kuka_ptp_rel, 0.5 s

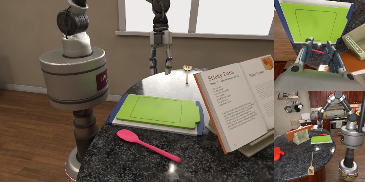R joints 8 28 110 -24 38 -69, 492 -126 212, 8 -26 -96, 98 -16 12, 47. Torso joints 215. Camera 576 -896 503, -22 86 -45, 97 24 -1

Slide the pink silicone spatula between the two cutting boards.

PTP_REL {A1 12.49, A2 -0.57, A3 1.38, A4 12.12, A5 -12.73, A6 4.62}
GRIP(0.0)
